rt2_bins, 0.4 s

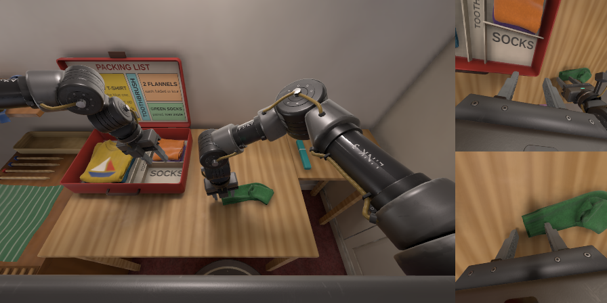R 422 15 38, 2 -9 -100, 20 -98 9, 54. L 483 243 192, 5 -24 -97, -1 -97 24, 50. Base. Head 0 52. Camera 126 1 691, 62 0 -79, 0 -100 0

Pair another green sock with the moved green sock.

0 128 128 116 128 128 128 129 128 128 128 128 128 128 138 128 128 128 128 128
